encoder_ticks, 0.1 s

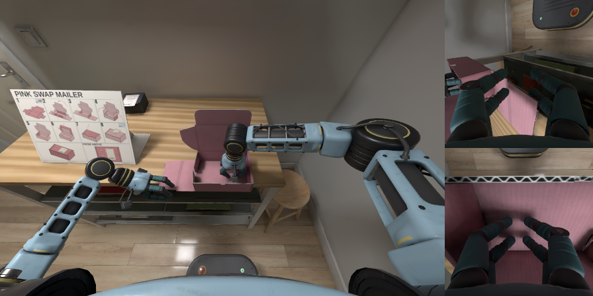R joints 85 24 -102 100 77 -76 -11, 444 -41 21, 10 0 -99, 0 100 0, 17, tips 18 -18 132, 19 16 132, -19 14 131, -19 -14 131. L joints -9 43 2 113 86 -87 -74, 363 214 8, -1 -69 -72, 1 72 -69, 34, tips 19 25 131, 19 -25 131, -19 -25 131, -19 26 131. Torso joints 712. Base. Head 0 50. Camera 127 1 548, 64 0 -76, 0 -100 0
3018,2321,883,3187,2927,1186,1923,17,18,-18,132,19,16,132,-19,14,131,-19,-14,131,1944,2534,2072,3338,3021,1053,1211,34,19,25,131,19,-25,131,-19,-25,131,-19,26,131,712,0,0,2048,2047,2616

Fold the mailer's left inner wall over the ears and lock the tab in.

3007,2320,871,3188,2906,1202,1934,1,19,-11,131,19,6,130,-19,15,131,-19,-14,131,1947,2534,2071,3337,3022,1052,1213,35,19,25,131,19,-26,131,-19,-25,131,-19,25,131,711,0,0,2048,2047,2616
